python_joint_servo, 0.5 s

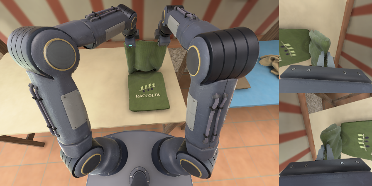R joints -45 39 -46 74 8 47 -90, 635 -113 327, 52 5 -85, -85 -6 -52, 7. L joints -33 36 -12 73 -26 50 -55, 623 46 327, 52 -5 -85, 85 6 52, 8. Torso joints 534. Base. Camera 42 1 732, 52 0 -86, 1 -100 0
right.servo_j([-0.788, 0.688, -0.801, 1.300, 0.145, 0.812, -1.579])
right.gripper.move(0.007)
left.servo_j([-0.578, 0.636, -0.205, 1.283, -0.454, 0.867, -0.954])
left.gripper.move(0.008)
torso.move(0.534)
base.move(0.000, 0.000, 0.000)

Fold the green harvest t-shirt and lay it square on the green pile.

right.servo_j([-0.870, 0.613, -0.829, 1.495, 0.099, 0.711, -1.551])
right.gripper.move(0.004)
left.servo_j([-0.636, 0.565, -0.234, 1.473, -0.502, 0.784, -0.859])
left.gripper.move(0.006)
